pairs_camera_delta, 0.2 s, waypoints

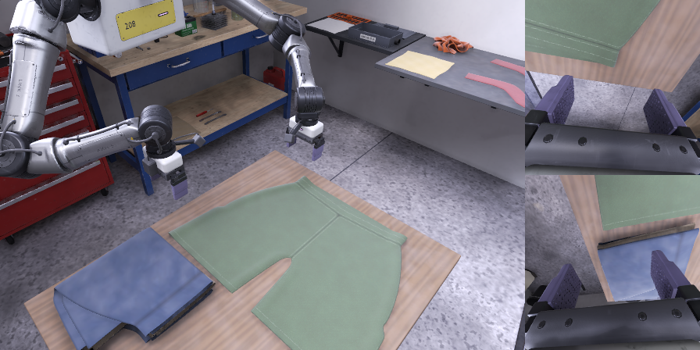R -243 20 931, -1 77 64, 72 45 -53, 94. L 133 -85 1153, 0 77 64, -71 -45 54, 94. Base. Camera 822, 0 -77 -64

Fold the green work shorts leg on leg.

R: position x=+0 y=+5 z=+4 | L: position x=+1 y=+3 z=+3 rotation rx=+0.1 ry=+0.0 rz=-0.2 | base forward=+0 left=+0 turn_left=+0.0
